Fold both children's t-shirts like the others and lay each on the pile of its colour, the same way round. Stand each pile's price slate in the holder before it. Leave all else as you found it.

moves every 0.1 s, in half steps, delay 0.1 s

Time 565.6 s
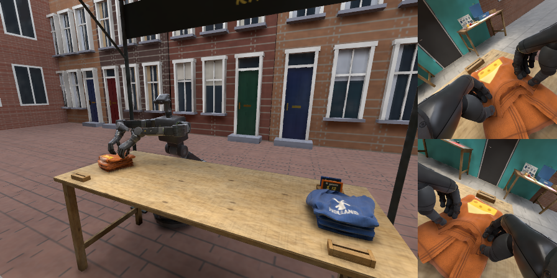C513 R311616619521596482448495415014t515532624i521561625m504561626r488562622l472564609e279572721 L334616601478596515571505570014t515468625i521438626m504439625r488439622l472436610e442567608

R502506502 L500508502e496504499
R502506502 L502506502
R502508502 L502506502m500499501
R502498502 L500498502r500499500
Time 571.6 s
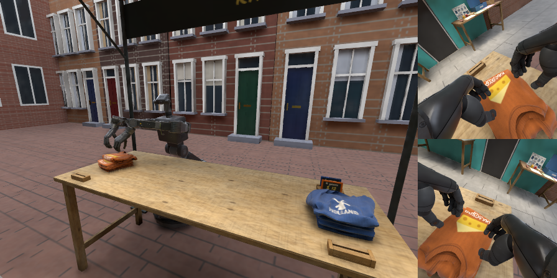C513 R307600614529595492449508415035t515522624i521572625m504572625r487572622l472574609e283565713 L330600595485595526571492570034t515478624i521428626m504429625r488428622l472426610e432561610

R472500466504500499500t500496500i500503500m500504500r500504500l500504500e521496467 L474500468503500496500t500504500i500496500m500496500r500496500l500496500e454500510
R476502470502500498500r500502500 L476502468504498499500t500502500i500499500m500498500r500498500e456506508
R478502473502502498500i500502500r500502500 L478502473504498499500t500503500i500498500m500497500r500497500l500497499e460506511
R483504479502502498500 L483504477502500498500i500499500e464506509
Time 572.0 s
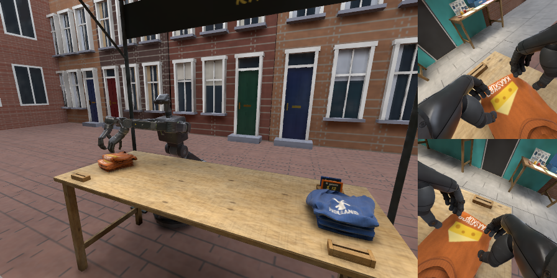C513 R301600607531595495449512415042t515518624i521575625m504576625r487576622l472578609e287565707 L324600588487595529570488570042t515481624i521425626m504425625r488424622l472422610e423561611

R491502489t500499500 L490500488m500499500l500499500e477504507
R498502498500500500500 Le490504503
L502496502
hold
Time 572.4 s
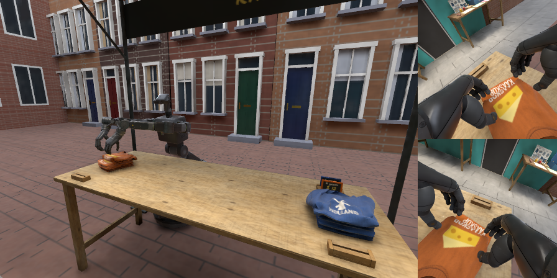C513 R299601604531595496449513415043t515517624i521576625m504576625r487577622l472579609e288565705 L322601586488595530570487570044t515483624i521424626m504423625r487423622l472421609e421561612

R500496502
hold
L500498502t500499500m500501500r500501500l500501500
R499500496502500498500 L496500497500500498500
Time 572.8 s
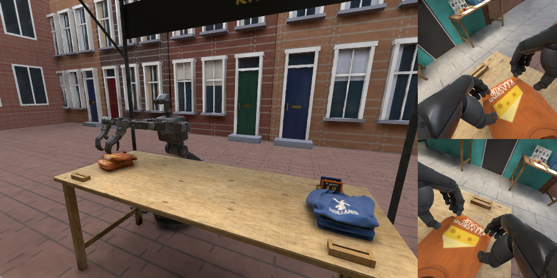C513 R299601604531595496449513415043t515517624i521576625m504576625r487577622l472579609e288565706 L322601586488595529570487570044t515483624i521424626m504424625r487423622l472421609e421561612

R493504491t500501500r500499500l500499500 L493504491502500498500i500501500l500502500
R490508486502500498500t500505499i500498500m500499500 L490508486505500497500t500499500m500501500r500501500l500501500
R488508484503500496500t500502500m500498500r500498500l500498500 L488510482505500497500t500498500i500502500m500502500r500502500l500501500
R488508482505500497500t500504500m500499500 L486510484505500497500t501495500i500503500m500501500l500501500
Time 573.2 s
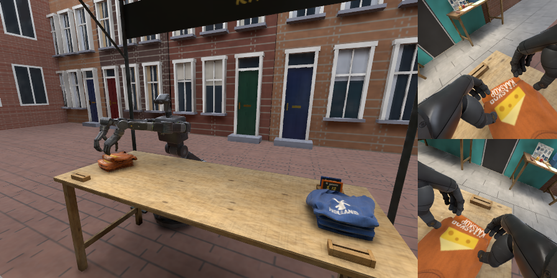C513 R297602601533594498449516416039t515520624i521574625m504575625r487576622l472577609e291566702 L320602583490594532570484569042t515482624i521425626m504425625r488425622l472423609e415562614

R488512482505500497500t501508499i500496500m500498500r500497500l501498500 L488514484503500496500t500498500m500502500r500502500
R490516484505500497500t500501500i499500500m500500501 L492516487503500494500t500496500i500503500l500502500
R490518486505500497500t500505499i500497500m500498500l500498500 L492516487505500495500t500492498i500505499m500503499r500502500l500502500
R491520489505500497500t499497501i500500501m500498500 L491520489505500497500t500499500i500501500m500501500
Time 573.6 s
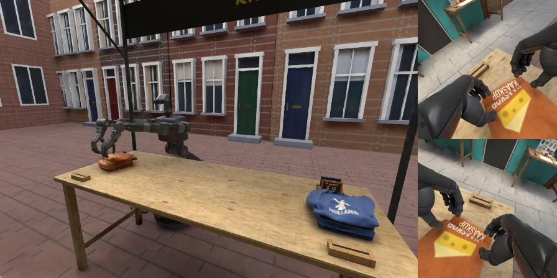C513 R295606598536593501450520416034t515524624i521572625m504574626r487573622l473575609e296567696 L318606579493593535569479569033t515476624i521429625m504427625r488427622l472425609e407565617

R493522491504500499500i500499501r500499500 L493524491504500499500m500501500l500501500
R497526494504500499500i500499500 L497526494502498498500
R499526496502500498500t500499500m500499500l500499500 L499526496502498498500m500501500r500501500l500501500
R500526500502500498500m500499500 L500526500502500498500
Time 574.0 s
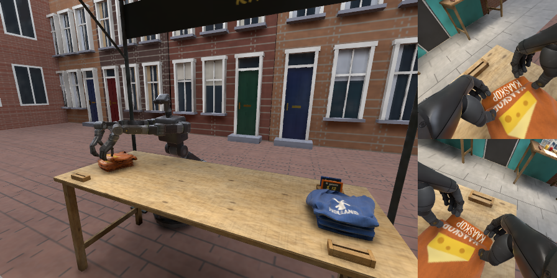C513 R293612596538593504450524417034t515522625i521571625m504572625r487572622l472574609e300570692 L316612577495592538569476569034t515477624i521429626m504428625r488428622l472426609e402568620

R501522504t500501500m500498500r500499500l500498500 L504522503t500499500i500501500m500501500l500502500
R505518509m500499500 L507518509500500498500
R508514513t500503500i500497500m500498500r500497500l500497500 L510514512t500497500i500503500m500502500r500503500l500502500
R510510514i500498500m500499500r500494500l500494500 L512508516498500502500m500501500r500506500l500506500
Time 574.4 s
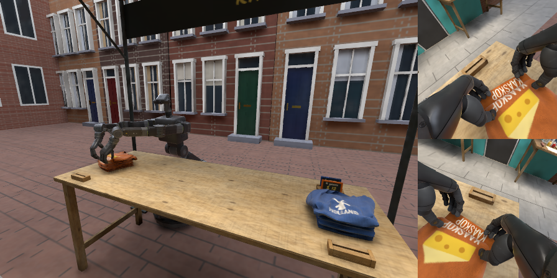C513 R294616597538592505450525417032t515524625i521570625m504570625r488571622l472572609e299572693 L317616578496592538569475568031t515476624i521430626m504429625r488429622l472427609e403570619

R510504514498500502500t501508498i500495499m500498499r500494500 L512502514t501492498i500505499m500502500r500506500
R507498509t500501500i500499500m500499500r500498500l501498500 L509500509498500502500t500499500i500501500m500500501r500501500l500502500
Rt501506499i500497500m500498500r500497500l501497500 Lt500495499i500503499m500501500r500503500l501503500
R502498502t500498501i500501501m500499501r500502500l500502500 L501498504t499503501i500499500m500502500r500498500l501498500
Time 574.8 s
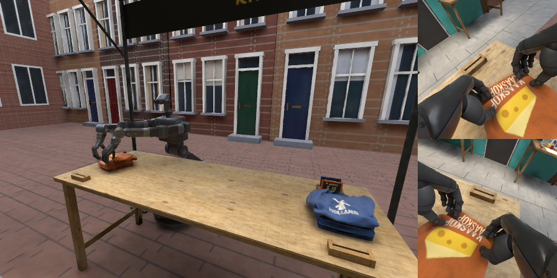C513 R295617598537593504450523417023t515529624i521566625m504568625r488565622l473567609e296573696 L318617580495593537569477569024t515471624i521434625m504431625r488435622l472433609e408570616

Rt500503500i500498500m500499500r500498500l500498500
Rt499496501i500501500r500503500l500503500 Ll500497500
hold
Rt500496500 Lt500502500
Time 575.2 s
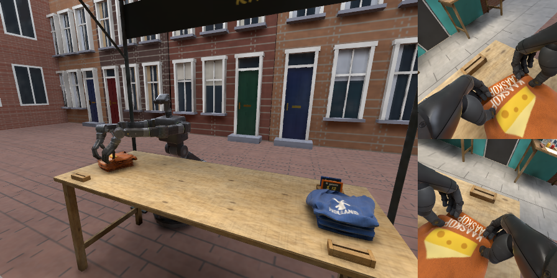C513 R295617598537593504450524417025t515527625i521567625m504567625r487567622l473569609e296573696 L318617580495593537569477569026t515474624i521433625m504433625r488432622l473430609e408570616

R503498505t500497500 L504496503
hold
hold
Lt500499500
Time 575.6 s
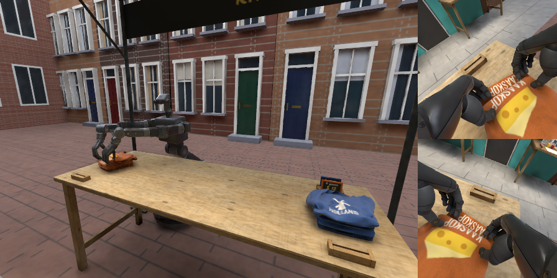C513 R295617598537593504450524417027t515525624i521567625m504567625r487568622l473569609e296573696 L319616580495593537569477569026t515474624i521433625m504433625r488432622l473430609e408570616

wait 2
Rt500505500i500496500m500496500r500496500l500496500 Lt500496500i500504500m500504500r500504500l500504500
Rt500505499i500497499m500499500r500494500l500494500 Lt500496499i500501500m500501500r500505500l500505500
Rt500502500i500498500m500499500r500498500l500498500 Lt500499500m500502500r500503500l500502500
Rt500502500i500499500r500496500l500497500 Lt500499500i500500501r500503500l500503500
Rt501508498i500496499m500498499r500496500l500497500 Lt500493498i500504499m500503499r500503500l500504500
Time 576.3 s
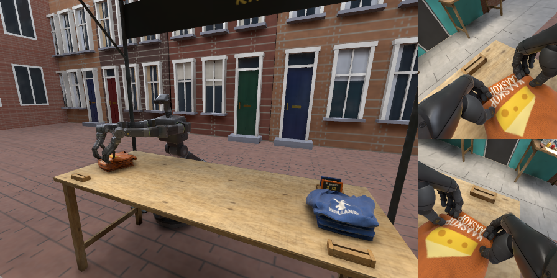C513 R295617598537593504450524417021t515529624i521564625m504566625r487563622l472565609e296573696 L319616580495593537569477569021t515471624i521434626m504435625r488437622l472435610e408570616

Rt501515496i500492498m500496499 Lt500501500i500501500m499500500r500500499l500501500
Rt501515495i500492498m500495499l500497500 Lt500495499i500503499m500502500r500503500l500503500
Rr500499500 Lt501491498i500504499m500503499
Rt501505499m500497500r500498500l500498500 Lt501485496i500507498m501504499
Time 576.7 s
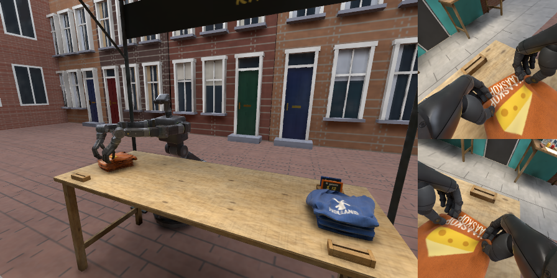C513 R295617598537593504450524417002t516542620i521558624m504561624r487559622l472561609e296573696 L319617580495593537569477569010t516463622i521439624m504438624r488440622l472438610e408570616

Rt500500501i500498500m500499500 Lm500504499r500502500l500502500
Rt500504499i499496499m500498500r500498500l500498500 Lt501492498i500505499
Rt501506498i499494498m500497499r500498500l500498500 Lm500503499r500502500l500502500
Rt501507498r500498500l500498500
Ri500494498m500497499 Lt500494498i499505499m500503500r500502500l500502500
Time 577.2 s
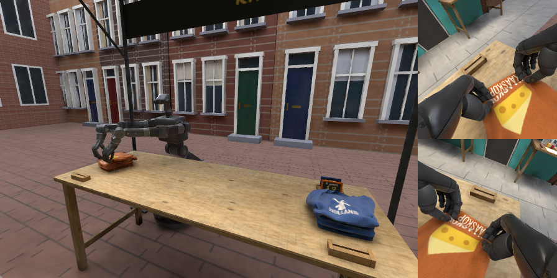C513 R295617598537593504450524417001t516543621i521558624m504559624r488556622l472558609e296573696 L319616580495593537569477569000t516457621i521442624m504442624r488443622l472441610e408570616

Rt501507498r500499500l500499500 Lr500502500l500502500
Ri500493498r500499500l500499500 Li499506499m500503500
Rm500497499 Lt501493497i500507498m500503499r500502500l500502500
Rt501507497r500499500l500499500
Rt501508497 Lt501492497m500503499r500502500l500502500
Ri499492497r500499500l500499500
hold
Rm500497499
R502496502498500500500i500492498 L502496502i500507497
R502494502496500501500 L502494502498500502500
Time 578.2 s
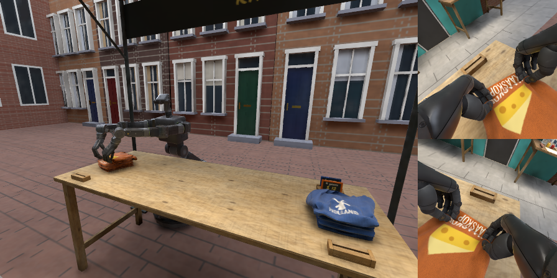C513 R295617598537593504450523417000t516543622i520557625m504558624r488554622l472556609e296573696 L319616580495593537569477569000t516457621i521442625m504444624r488446622l472445610e408570616

R500492502495500503500r500499500 L500492502495500503500
R500492500495500505500t501509497i500492497m501497500l501499500 L500492500493500505500
R500490498493500505500 L500492500493500507500i499508498
R498490498491500505500i499491497 L498492498493500507500t500492497
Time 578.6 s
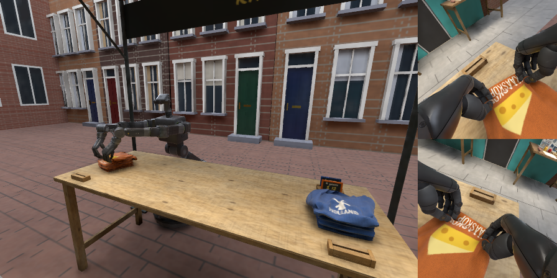C513 R295615597535594500449519416000t516542622i521557625m504557625r488553622l473555609e295573697 L318615579492594533570481569000t516457621i521442625m504444624r488446622l472445610e411570615

R496492497491500507500t501510497m500497499r500499500l500499500 L496492497491500507500
R496494497491500509500t501510496e493494507 L496492497491500507500t500491497r500501500l500501500
R496494497491500509500m500496498r500499500l500499500 L496494497491502509500m500503499e511496495
R494494497489502509500t501510496i500490497r500499500l500499500 L495496495489502509500
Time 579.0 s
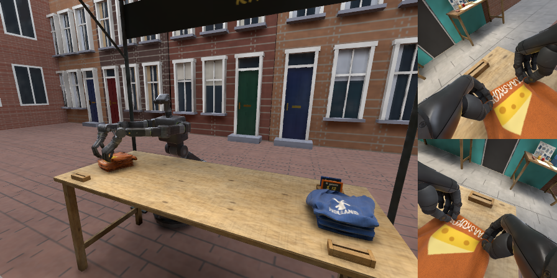C513 R294614596529595494449510415000t516543622i521557625m504557625r488552622l473554609e293572700 L317615578487595528571489570000t516457622i521443625m504445624r488447622l472445610e413570614

R495496495489502509500 L495494493489502509500t501490496
R495498495489502509500 L495496493489502509500i499509497r500501500
R495498495489502509500t501511496i499490496r500499500l500499500 L495496493491502509500
R495498495489502509500 L495498495489502509500
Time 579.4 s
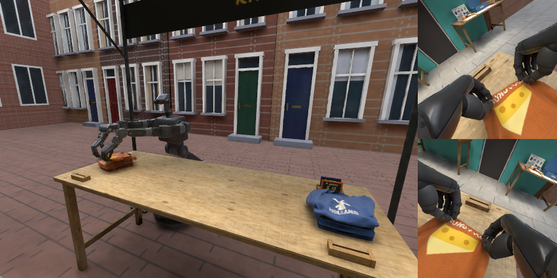C513 R292614595524596487447502415000t516542622i521556626m504556624r488552622l473554609e291572702 L315614576482596521572498569000t516457622i521442625m504446624r488448622l472446610e415570613

R497498495489502509500m500497499 L495500495489500509500i500509497
R496500497491502507500 L495502495491500509500l500501500
R496502497491502507500 L495502495491502509500
R496502497491500507500 L497502495491502509500
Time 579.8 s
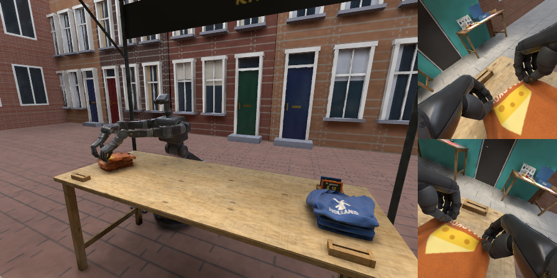C513 R291615593518596479446492416000t516543622i521557626m504555624r488551622l472553609e289573703 L314615574476596514572508569000t516457622i521443625m504446624r488448622l472446610e417571612

R498502498491500507500 L496502497493502507500
R498502498493500505500 L496502497493500505500
R498502500493500505500 L498500498493500505500
L500500500
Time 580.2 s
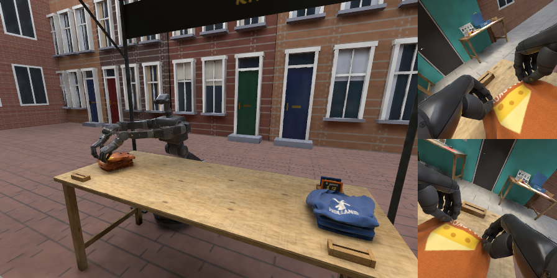C513 R290615592514596474447485417000t516543622i521557626m504555624r488551622l472553609e288574704 L312615573472596509572515568000t516457622i521443625m504446624r488448622l472446610e419572611

hold
Rm500497499
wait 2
Rt501511496
hold
R504500503502502500500t500506498i500493497m500499499r500502500l500502500 L502498502t500495498i500506498m501500500r500498500l500498500
R504502503t500498500i500498499m500502500r500506500l500506500 L503500505t499503501i500501499m500497501r500494500l500494500
